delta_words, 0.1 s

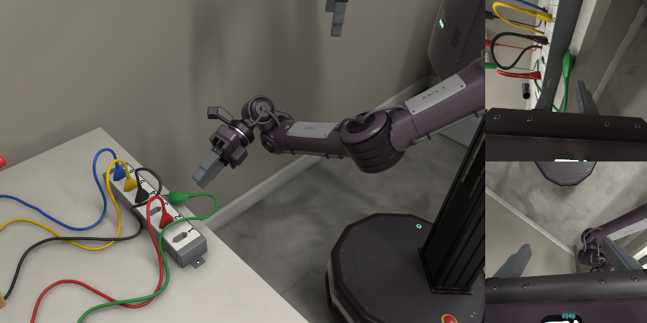R 193 384 881, 0 100 0, -5 0 -100, 110. L -93 667 678, -62 40 -67, 16 91 39, 31. Camera 703, 0 67 74, 100 0 0

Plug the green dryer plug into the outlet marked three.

R right 0 tipaway 0 L left 4 down 2 near 3 tipaway 1
